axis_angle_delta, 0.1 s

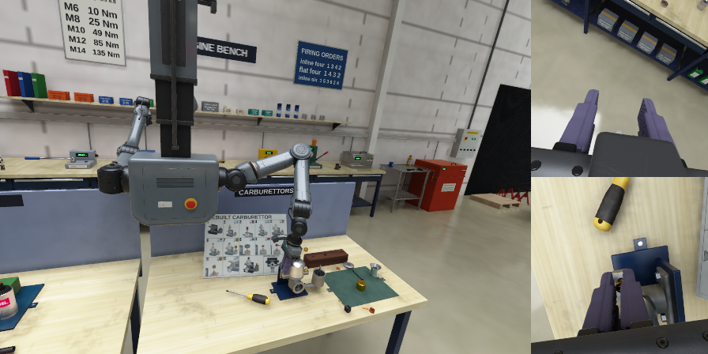R -158 -463 156, -1 21 -98, 100 7 0, 10. L 778 269 666, 73 19 -66, 36 -92 14, 47. Base. Camera -1030 -73 841, 92 -28 -27, -26 -96 9

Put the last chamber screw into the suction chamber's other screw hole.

right position: 0.0 0.0 -0.6; rotation: -0.71 0.59 -0.38 0.1; gripper: 0.7
left position: 0.0 0.0 0.0
base: 0.0 0.0 0.0
